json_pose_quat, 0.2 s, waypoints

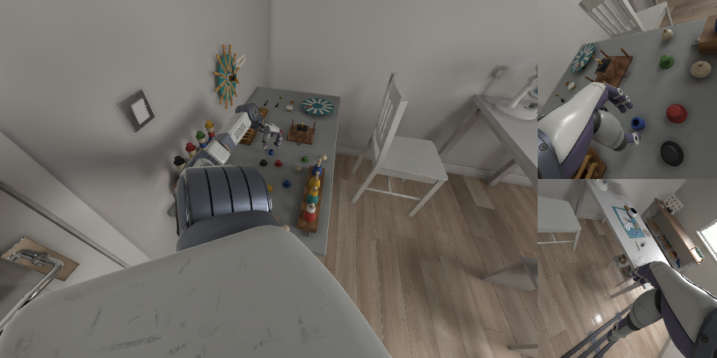R 622 67 1240, 0 0 -100, 100 0 0, 96, tips 15 -12 123, 21 106 124, 4 106 125, -13 107 122, -28 104 102. L 335 771 834, 0 0 -100, -96 -29 0, 44, tips 15 -17 125, 24 -76 126, 7 -76 125, -10 -40 66, -22 -39 60. Base. Head 71 48. Camera 76 74 1435, 22 63 -75, 94 -33 0
{"right": {"position": [0.622, 0.067, 1.240], "rotation": [0.000, 0.707, 0.707, 0.000], "gripper": 0.096, "thumb": [0.015, -0.012, 0.123], "index": [0.021, 0.106, 0.124], "middle": [0.004, 0.106, 0.125], "ring": [-0.013, 0.107, 0.122], "little": [-0.028, 0.104, 0.102]}, "left": {"position": [0.335, 0.771, 0.834], "rotation": [0.001, 0.804, -0.594, -0.001], "gripper": 0.044, "thumb": [0.015, -0.017, 0.125], "index": [0.024, -0.076, 0.126], "middle": [0.007, -0.076, 0.125], "ring": [-0.010, -0.040, 0.066], "little": [-0.022, -0.039, 0.060]}, "base": [0.000, 0.000, 0.000], "head": [1.231, 0.842]}

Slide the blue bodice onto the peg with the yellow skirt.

{"right": {"position": [0.621, 0.066, 1.240]}, "left": {"position": [0.333, 0.775, 0.831], "rotation": [-0.001, 0.805, -0.593, -0.003], "thumb": [0.016, -0.017, 0.125], "index": [0.024, -0.077, 0.126], "middle": [0.007, -0.077, 0.125], "little": [-0.021, -0.039, 0.060]}}
